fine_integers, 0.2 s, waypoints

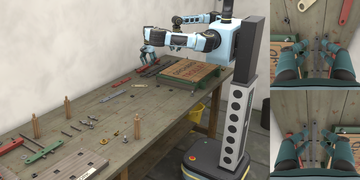R 494 -199 944, 0 0 -100, -100 -2 0, 31, tips 19 -23 131, 19 24 131, -19 23 131, -19 -23 131. L 491 189 943, 0 0 -100, 100 2 0, 31, tips 19 24 131, 19 -23 131, -19 -23 131, -19 23 131. Base. Camera -524 1703 1593, 54 -72 -42, -80 -59 -1
49443,-19921,94446,22421,-21994,23,3074,1858,-2341,13131,1857,2352,13103,-1857,2293,13073,-1857,-2346,13093,49147,18941,94254,21996,22381,14,3062,1868,2358,13104,1857,-2324,13102,-1857,-2347,13072,-1857,2327,13112,0,0,0

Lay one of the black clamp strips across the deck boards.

49279,-20969,93014,22228,-22180,14,3134,1881,-2344,13161,1857,2388,13111,-1857,2328,13081,-1857,-2309,13080,49599,18020,92969,22254,22137,-3,3031,1868,2351,13071,1857,-2327,13165,-1857,-2339,13061,-1857,2317,13118,-22,-6,-1
